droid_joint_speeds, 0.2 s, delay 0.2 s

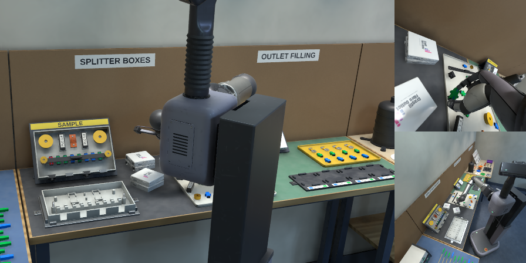R joints 121 91 30 127 42 92 -48, 332 -386 97, 0 -1 -100, 6 -100 1, 17, tips 13 19 105, 13 59 105, 5 38 53, -9 36 47. Torso joints 834. Base. Camera -486 1126 857, 40 -85 -36, -89 -44 6

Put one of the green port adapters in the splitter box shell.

[-0.41, -0.92, 0.38, 0.03, 0.12, -0.13, 0.25, 0.98, 0.000, 0.000, 0.000, 0.000, 0.000, 0.000, 0.000, 0.000, 0.000, 0.000, 0.000, 0.000, 0.000, 0.000, 0.000, 0.00]
